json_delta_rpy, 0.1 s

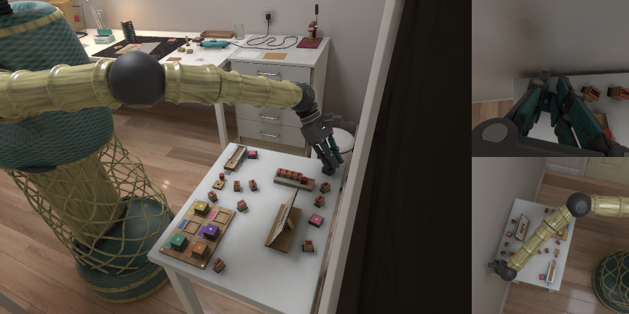R 983 143 813, 53 -23 -82, -39 -92 0, 13. Base. Camera 991 -582 1427, -33 70 -64, 93 35 -10

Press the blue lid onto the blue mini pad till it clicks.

{}
